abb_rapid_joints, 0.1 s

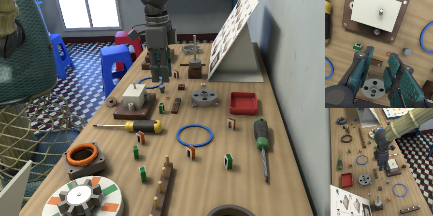R joints 152 15 -31 98 3 -51 -15, 653 -601 103, 0 0 -100, 35 94 0, 30. Torso joints 413. Camera 562 -1341 423, 10 86 -51, 98 -16 -8
MoveAbsJ [152.4,14.8,-30.6,97.8,3.1,-51.5,-15.1], vmax, fine, tool0;
g_MoveTo 30.0;
Set_torso [412.7];

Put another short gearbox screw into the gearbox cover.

MoveAbsJ [149.5,15.2,-29.0,96.0,3.7,-50.5,-14.2], vmax, fine, tool0;
